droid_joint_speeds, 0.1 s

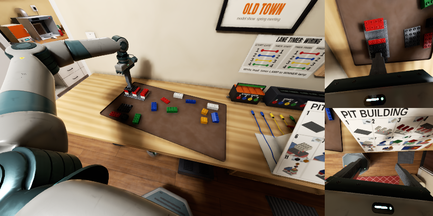R joints -6 119 23 118 -58 89 -145, 414 -438 252, 0 0 -100, 0 -100 0, 128. L joints 106 60 -108 85 98 -87 -64, 627 488 71, 0 1 -100, -100 -5 0, 0. Torso joints 652. Base. Head 23 46. Camera 124 30 499, 64 28 -71, 39 -92 0

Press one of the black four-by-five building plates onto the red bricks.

[0.09, -0.06, -0.03, 0.06, -0.01, 0.04, 0.03, 0.00, 0.32, 0.19, -0.02, 0.38, 0.09, -0.18, 0.29, 1.00, 0.004, 0.001, -0.001, -0.01, 0.00, 0.00]
